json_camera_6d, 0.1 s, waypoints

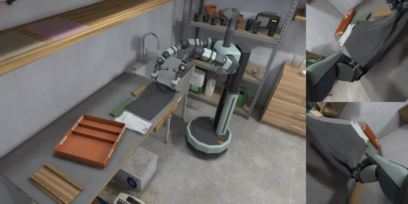R 17 -192 2036, -7 81 58, -54 46 -71, 0, tips 13 41 101, 18 49 105, 3 48 104, -11 43 102. L 188 -126 1957, -1 78 62, 62 -48 62, 0, tips 14 -39 101, 18 -49 106, 4 -46 104, -10 -42 102. Base. Camera 2039, 3 -78 -62
{"right": {"position": [0.017, -0.192, 2.036], "rotation": [0.842, 0.359, -0.402, -0.535, 0.464, -0.706], "gripper": 0.000, "thumb": [0.013, 0.041, 0.101], "index": [0.018, 0.049, 0.105], "middle": [0.003, 0.048, 0.104], "ring": [-0.011, 0.043, 0.102]}, "left": {"position": [0.188, -0.126, 1.957], "rotation": [-0.782, -0.397, 0.480, 0.623, -0.482, 0.616], "gripper": 0.000, "thumb": [0.014, -0.039, 0.101], "index": [0.018, -0.049, 0.106], "middle": [0.004, -0.046, 0.104], "ring": [-0.010, -0.042, 0.102]}, "base": [0.000, 0.000, 0.000]}

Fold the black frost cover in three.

{"right": {"position": [0.017, -0.192, 2.036], "rotation": [0.842, 0.361, -0.401, -0.535, 0.466, -0.705], "gripper": 0.000, "thumb": [0.017, 0.066, 0.085], "index": [0.017, 0.029, 0.095], "middle": [0.004, 0.039, 0.100], "ring": [-0.011, 0.043, 0.102]}, "left": {"position": [0.188, -0.126, 1.957], "rotation": [-0.782, -0.397, 0.480, 0.623, -0.482, 0.616], "gripper": 0.000, "thumb": [0.017, -0.064, 0.086], "index": [0.016, -0.026, 0.095], "middle": [0.004, -0.038, 0.100], "ring": [-0.010, -0.042, 0.102]}, "base": [0.001, 0.002, 0.000]}
